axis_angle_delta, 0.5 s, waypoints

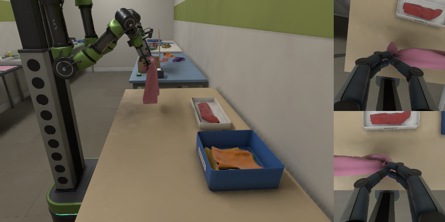R 448 -102 314, 40 4 -92, 7 -100 -2, 0, tips 0 -7 145, 12 4 147, -12 4 146. L 446 107 321, 36 1 -93, 8 -100 2, 0, tips 0 5 145, 12 -5 146, -12 -7 146. Base. Camera 497 -1219 524, 4 91 -40, 100 -5 0

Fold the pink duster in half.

right position: -0.4 0.2 -2.2; rotation: -0.15 -0.12 0.98 13.7; thumb: 0.0 2.8 -1.7; index: 0.0 -2.2 -1.3; middle: 0.0 -2.1 -1.2
left position: -0.4 0.0 -1.2; rotation: -0.08 0.15 0.99 3.8; thumb: 0.0 -2.7 -1.8; index: 0.0 1.9 -1.1; middle: 0.0 2.1 -1.1
base: 0.0 0.0 0.0
